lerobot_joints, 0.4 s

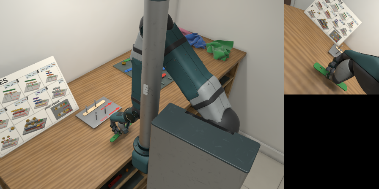R joints -85 42 137 -38 0, 83 418 51, 0 3 -100, 9 100 3, 4, tips 14 36 124, 23 54 125, 6 58 125. Torso joints 719. Base. Camera -511 -97 924, 64 42 -64, 57 -82 3
{"j1.pos": -84.7, "j2.pos": 42.1, "j3.pos": 137.0, "j4.pos": -37.7, "j5.pos": -0.1, "grip.pos": 5, "thumb_x.pos": 14.1, "thumb_y.pos": 36.2, "thumb_z.pos": 123.7, "index_x.pos": 23.3, "index_y.pos": 53.7, "index_z.pos": 124.7, "middle_x.pos": 6.4, "middle_y.pos": 57.6, "middle_z.pos": 124.8, "t1.pos": 719.1, "forward.pos": 0.0, "left.pos": 0.0, "turn_left.pos": 0.0}

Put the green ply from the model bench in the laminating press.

{"j1.pos": -81.4, "j2.pos": 39.5, "j3.pos": 125.3, "j4.pos": -23.5, "j5.pos": -0.1, "grip.pos": 1, "thumb_x.pos": 16.1, "thumb_y.pos": 45.5, "thumb_z.pos": 120.8, "index_x.pos": 22.5, "index_y.pos": 50.1, "index_z.pos": 123.3, "middle_x.pos": 6.1, "middle_y.pos": 53.1, "middle_z.pos": 122.7, "t1.pos": 719.1, "forward.pos": 0.0, "left.pos": 0.0, "turn_left.pos": 0.0}
